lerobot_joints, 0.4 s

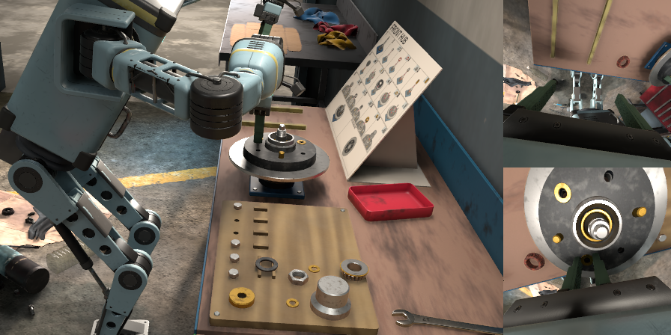R joints 114 47 -81 124 -90 96 -97, 416 -182 97, 0 0 -100, -10 -100 0, 21. L joints 133 56 -88 110 -57 95 -121, 419 226 209, -24 -27 -93, 5 -96 27, 110. Torso joints 381. Base. Camera 346 -1474 654, 4 89 -45, 100 -1 7
{"right_j1.pos": 113.7, "right_j2.pos": 46.6, "right_j3.pos": -81.5, "right_j4.pos": 124.1, "right_j5.pos": -90.4, "right_j6.pos": 95.8, "right_j7.pos": -97.3, "right_grip.pos": 19, "left_j1.pos": 132.5, "left_j2.pos": 56.4, "left_j3.pos": -87.6, "left_j4.pos": 110.1, "left_j5.pos": -57.4, "left_j6.pos": 94.5, "left_j7.pos": -121.2, "left_grip.pos": 100, "t1.pos": 380.7, "forward.pos": 0.0, "left.pos": 0.0, "turn_left.pos": 0.0}

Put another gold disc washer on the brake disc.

{"right_j1.pos": 113.6, "right_j2.pos": 46.6, "right_j3.pos": -81.6, "right_j4.pos": 124.1, "right_j5.pos": -90.6, "right_j6.pos": 95.7, "right_j7.pos": -97.3, "right_grip.pos": 33, "left_j1.pos": 132.5, "left_j2.pos": 56.4, "left_j3.pos": -87.6, "left_j4.pos": 110.1, "left_j5.pos": -57.4, "left_j6.pos": 94.5, "left_j7.pos": -121.2, "left_grip.pos": 100, "t1.pos": 380.6, "forward.pos": 0.0, "left.pos": -0.1, "turn_left.pos": 0.0}
